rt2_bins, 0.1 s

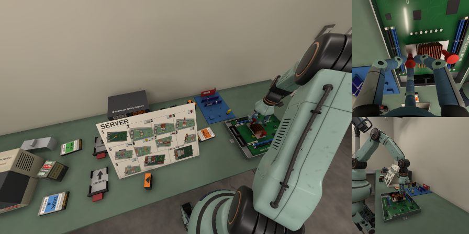R 361 -385 72, 0 0 -100, -81 59 0, 20, tips 0 -18 146, 15 8 146, -16 9 146. Base. Camera 43 189 695, 59 -17 -79, -27 -96 0

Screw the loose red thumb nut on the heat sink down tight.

0 128 128 128 126 129 174 213 128 126 128 130 129 128 127 130 128 128 128 128
